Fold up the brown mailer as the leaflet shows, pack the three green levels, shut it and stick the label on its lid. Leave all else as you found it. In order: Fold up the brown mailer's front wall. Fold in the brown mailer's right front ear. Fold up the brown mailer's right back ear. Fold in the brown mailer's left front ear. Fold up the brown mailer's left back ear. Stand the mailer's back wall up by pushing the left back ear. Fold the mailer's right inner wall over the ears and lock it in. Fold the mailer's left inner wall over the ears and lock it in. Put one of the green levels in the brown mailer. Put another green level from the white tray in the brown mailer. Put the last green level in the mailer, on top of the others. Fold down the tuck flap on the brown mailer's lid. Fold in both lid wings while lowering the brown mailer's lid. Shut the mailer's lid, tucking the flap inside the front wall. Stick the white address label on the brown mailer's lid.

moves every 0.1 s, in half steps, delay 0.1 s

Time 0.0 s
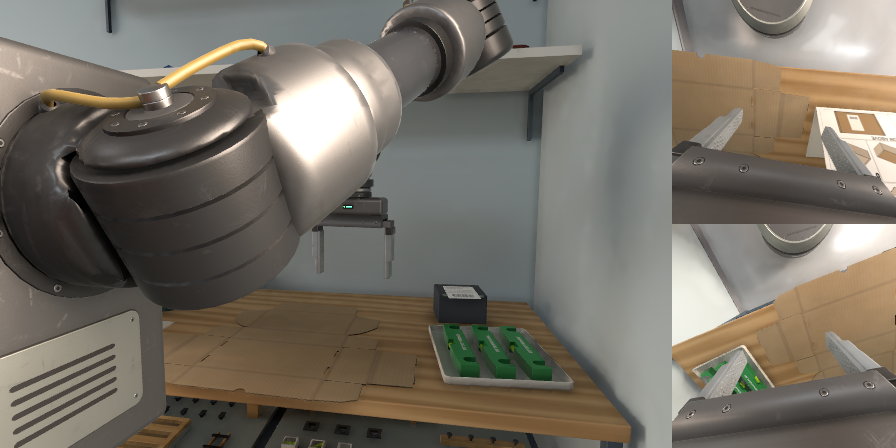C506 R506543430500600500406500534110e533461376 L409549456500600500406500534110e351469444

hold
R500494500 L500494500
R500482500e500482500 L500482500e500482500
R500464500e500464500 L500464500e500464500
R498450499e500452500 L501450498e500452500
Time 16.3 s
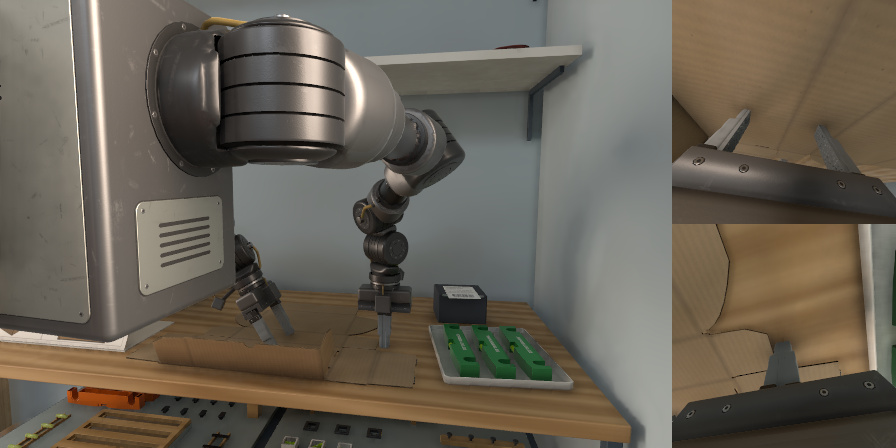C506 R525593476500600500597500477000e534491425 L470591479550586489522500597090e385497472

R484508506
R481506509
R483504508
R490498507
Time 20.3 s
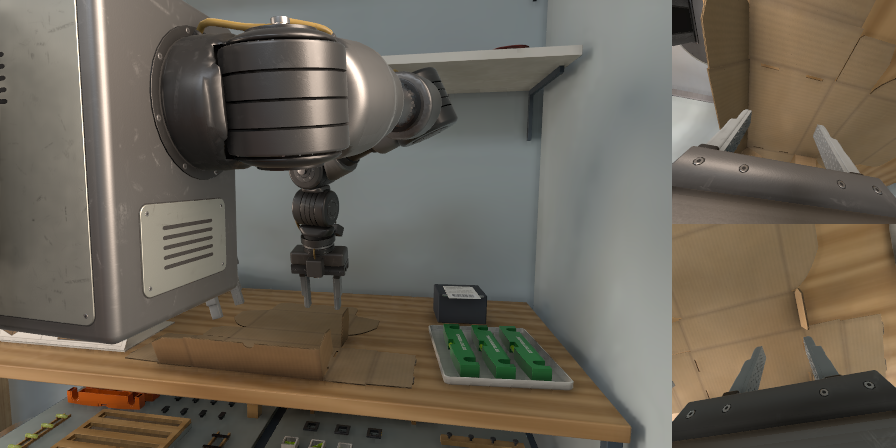C506 R489571472506597524597500478062e531474426 L441569465525597495522500597087e372469473

R446570484529500494538 L425492414503500521500
R461580484529500494500 L433500407502500519500
R468580487528500493500 L434500405503500517500e536480488
R479560493518500495500 L432500404505500518500
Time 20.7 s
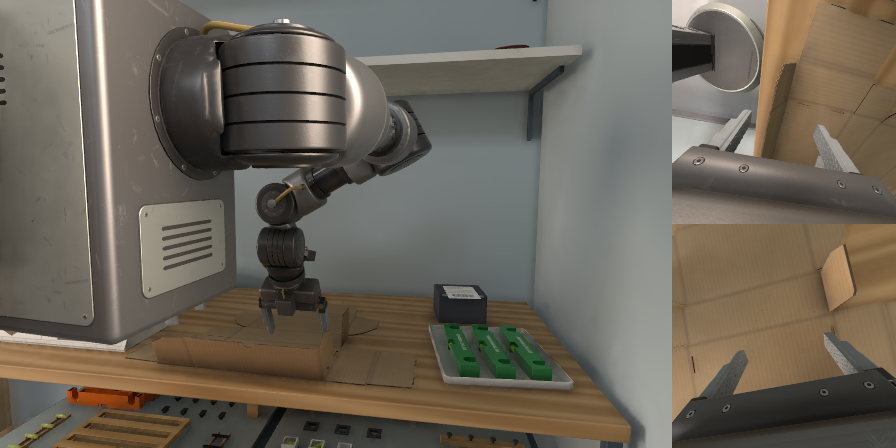C506 R478585469510589544597500477107e523486431 L426568447511599497522500598087e374461471

R491540496 L432506409503500517500
R501528498 L448536427502502514500
R503524499e496512500 L466570449500502509500
R503526499 L483598475e528614515
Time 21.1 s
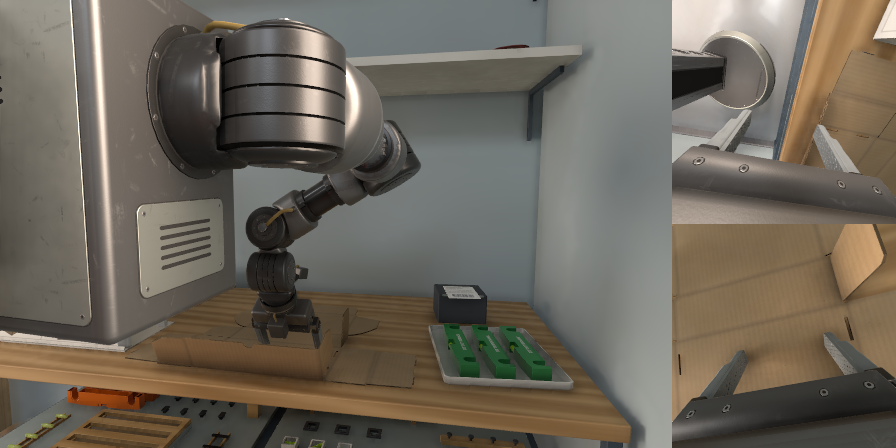C506 R476591468512586550597500477106e518494432 L414572430501600500523499597087e385461469

L496604500e499626517
L504574530e466592517
Re501514498 L507536552e444552516
Re501514498 L510514564e443522513
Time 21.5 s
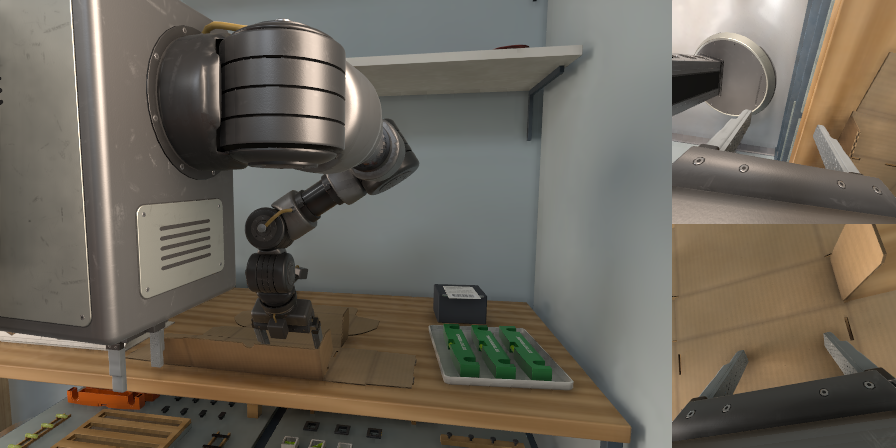C506 R476591468512586550597500477106e518494432 L413589431500600500523500597087e386483472

L511512567
L519508568
L531506567
L550502559
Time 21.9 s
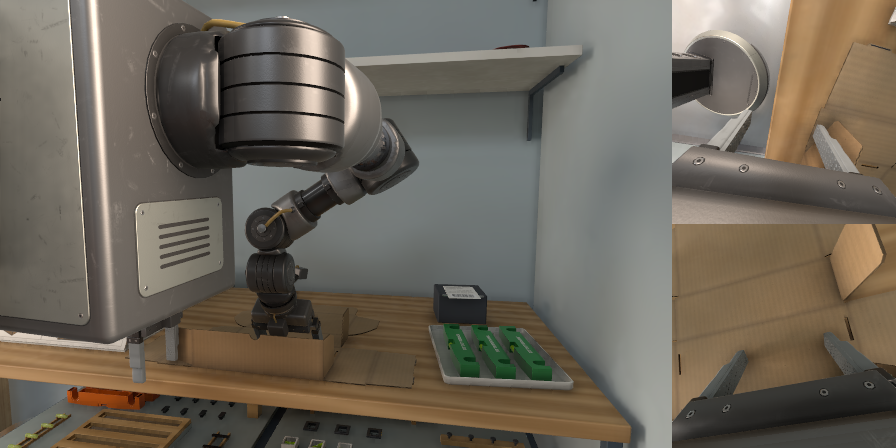C506 R476591468512586551597500477106e518494432 L416591444500600500523500597087e376486474

L564500543
L569500523
L568502505500500500460
L564502495500500500460e560500486
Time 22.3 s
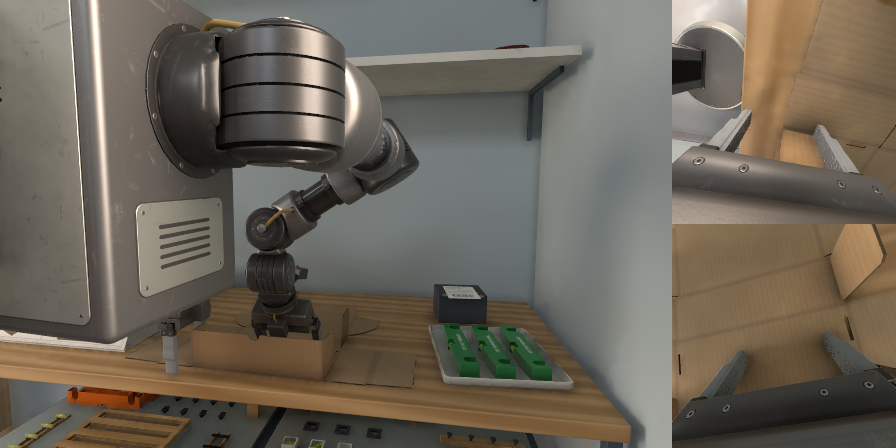C506 R476591468512586550597500477106e518494432 L428591451500600500523500597087e382486473

L559502492500500500460
L539502496500500500460
L516502499500500500460
L504502502500500500460
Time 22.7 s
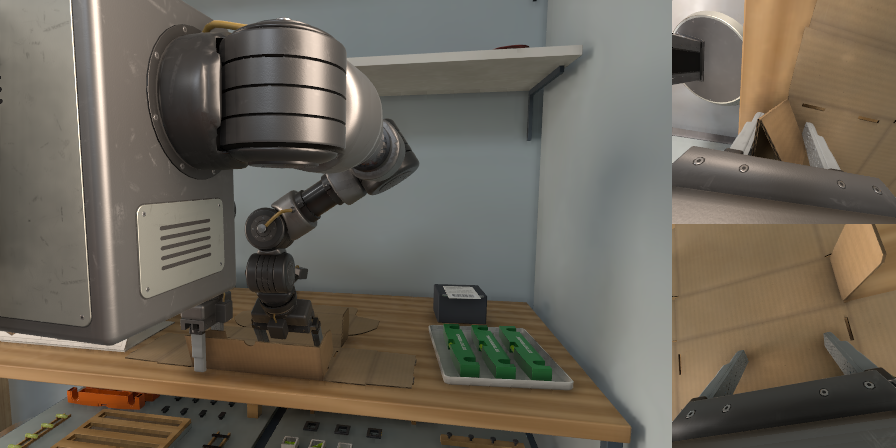C506 R476591468512586550597500477106e518494432 L438591449500600500523500597048e392486471

L500502504500500500490
L500502504498500499483
hold
hold
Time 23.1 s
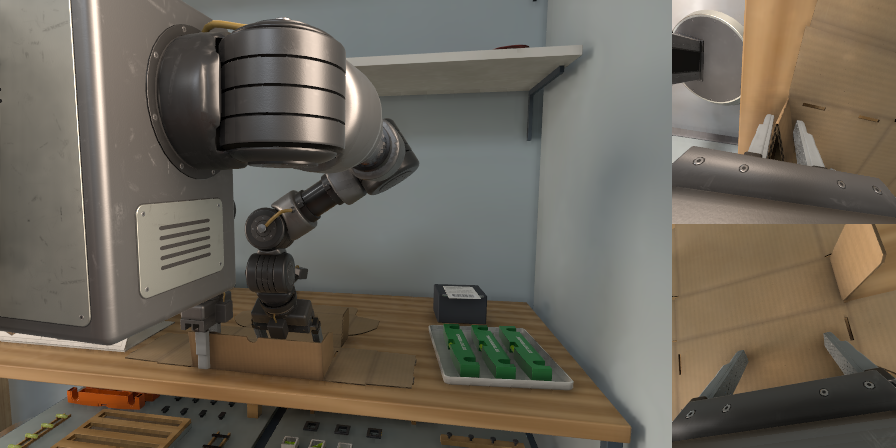C506 R476591468512586550597500477107e518494432 L438591449500600500523500597030e393486470

hold
L501502503499500502500
L501502503499500502497
hold
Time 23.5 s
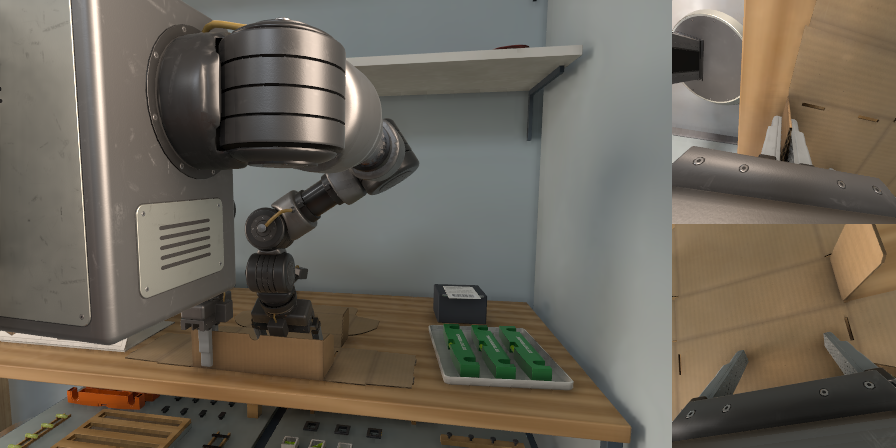C506 R476591468512586550597500477107e518494432 L438591450500600501522499597009e393486471

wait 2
L500500504497500501540
L501496507497500501540
L496486518499500502540
L494466528500500500540
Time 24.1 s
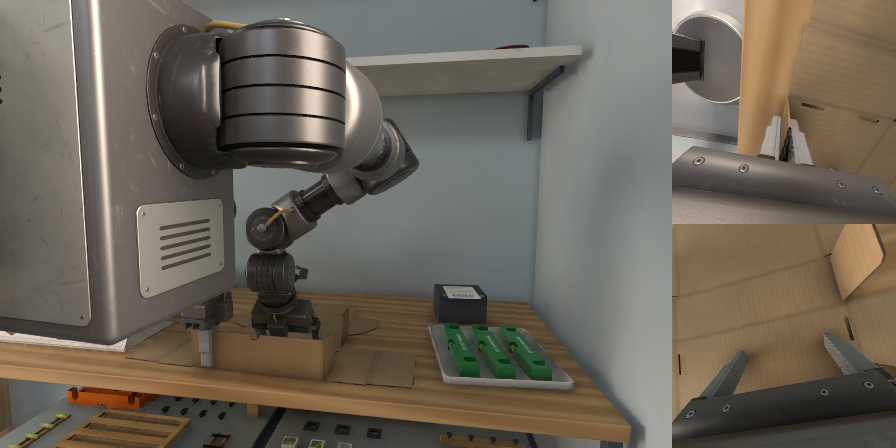C506 R476591468512586550597500477107e518494432 L438590450500600500522500597018e392486471

L494438526500500500540
L494412522500502500538e475424502
L490410526497510501500e470420499
L484426539497524501477
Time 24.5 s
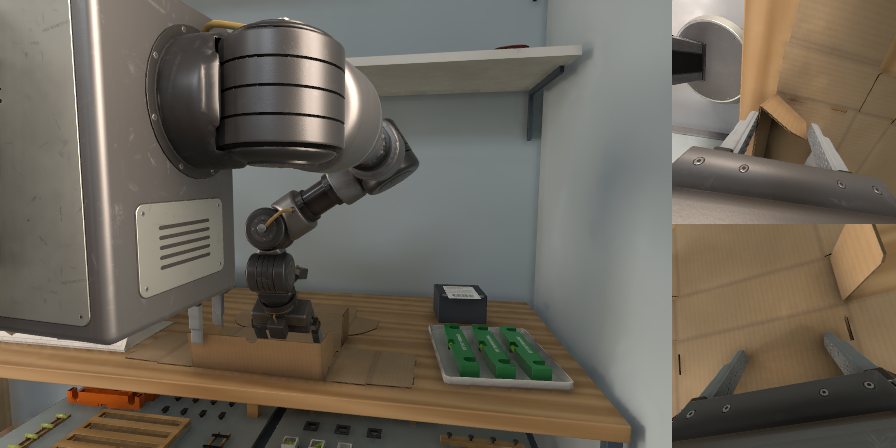C506 R476591468512586550597500477106e518494432 L436576454500600501524499597076e388476471

L470462565500550500500
L460498587500576500460
L454520598499590502460e457494507
L455524601499594502460e467494505
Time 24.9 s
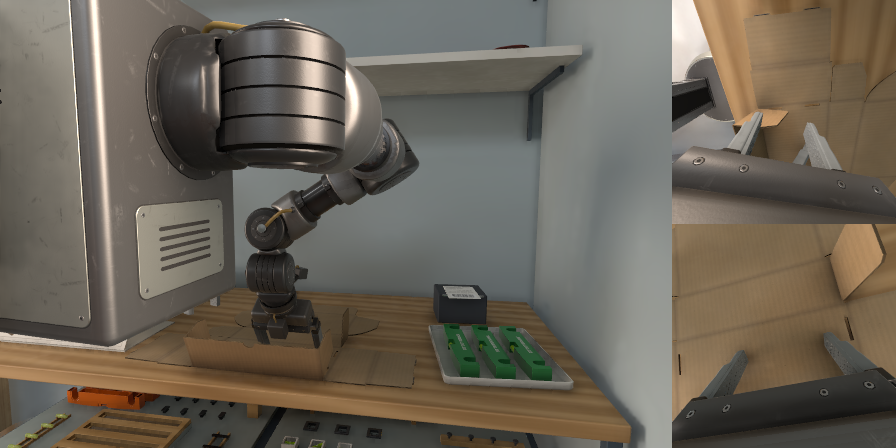C506 R476591468512586550597500477106e518494432 L429569468500600500560500580051e379467472

L463528593500590500460e468512507
L468536589500584500470e473532510
L471546581500578500500e482546509
L476552579500574500500e490552508
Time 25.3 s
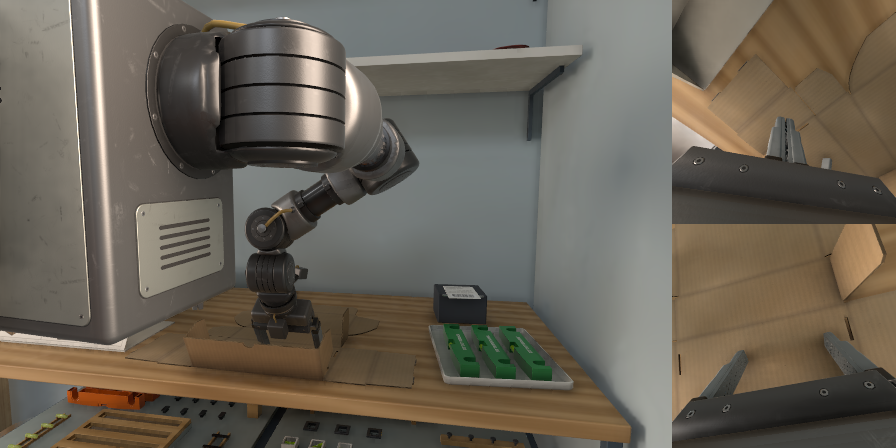C506 R476591468512586550597500477106e518494432 L421575486500600500595500530000e373469473

L481554575500574500500e497562507
L483552569500570500500e502558505
L490536546502546501500
L498518519502520501500
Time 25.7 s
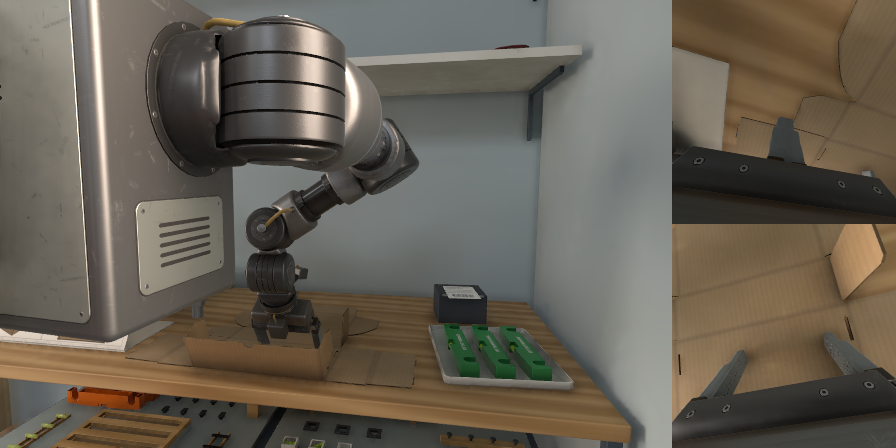C506 R476591468512586550597500477106e518494432 L416585500500600499598500482000e372481475

L504502506
hold
hold
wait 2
L504506506
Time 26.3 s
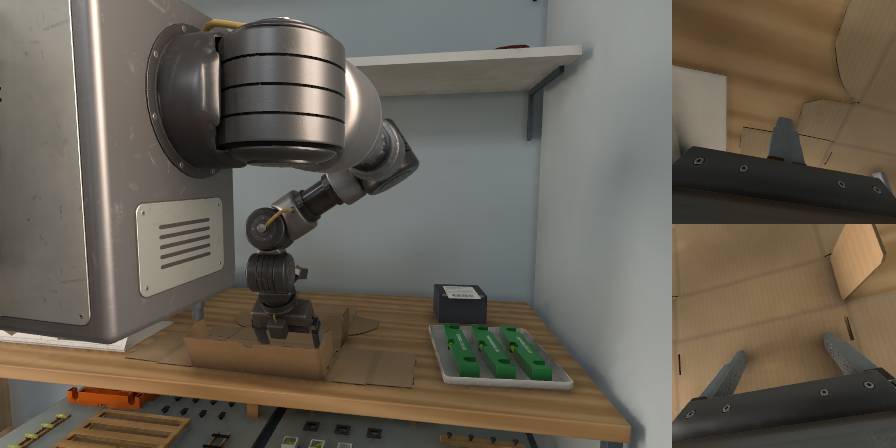C506 R476591468512586550597500477106e518494432 L416586501500600500597500477000e373482475

hold
hold
L502504505
hold
hold
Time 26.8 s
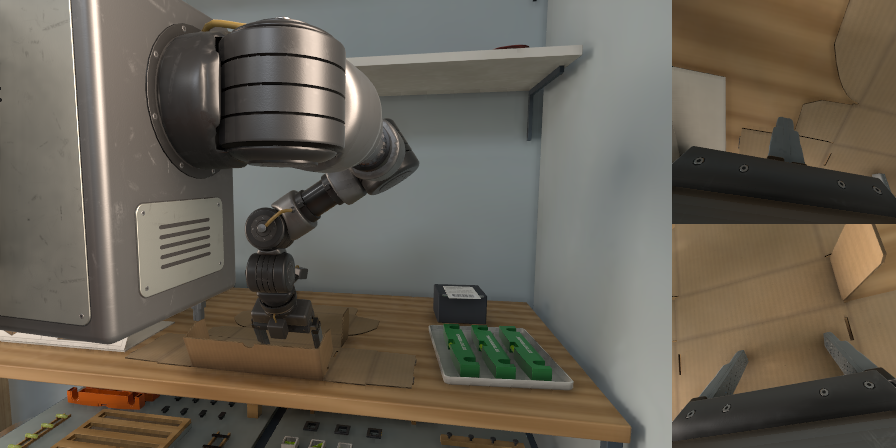C506 R476591468512586550597500477106e518494432 L417586502500600500597500477000e373483474

L505524503e503524499
L508542502e503546499
L509542500498500499500
L510526502
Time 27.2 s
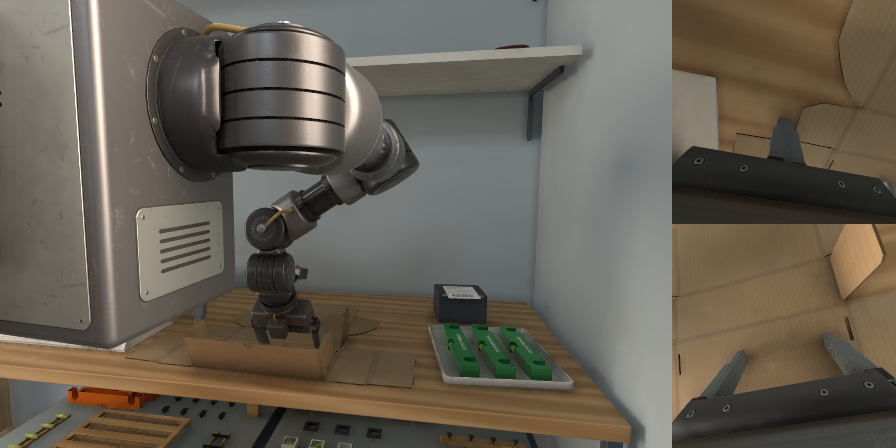C506 R476591468512586550597500477106e518494432 L417591501500600500597500477000e374487474

L511514501
L513508500
L515506500
L518506499
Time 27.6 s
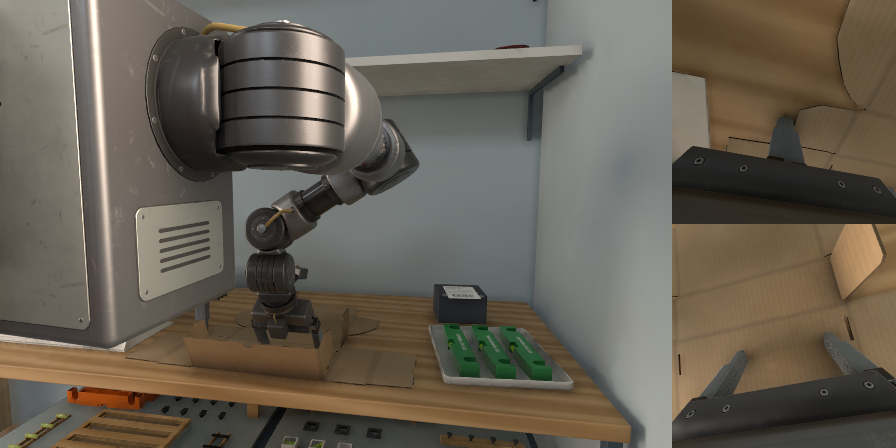C506 R476591468512586551597500477106e518494432 L419593501500600500597500477000e375490474

L513502500
L511496501
L511484501
L515472500
